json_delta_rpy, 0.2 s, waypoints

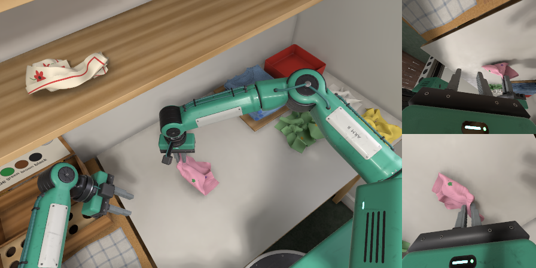R 614 123 107, -1 0 -100, 56 83 0, 10. L 527 343 181, -32 -50 -81, 84 -54 0, 38. Base. Camera 134 279 938, 52 -26 -81, -53 -84 -7

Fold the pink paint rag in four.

{"right": {"position": {"x": 17.0, "y": 26.4, "z": -27.5}, "rotation": {"roll": 0.0, "pitch": -0.2, "yaw": 2.3}, "grip": 0.05}, "left": {"position": {"x": 0.0, "y": -0.1, "z": 0.0}}}
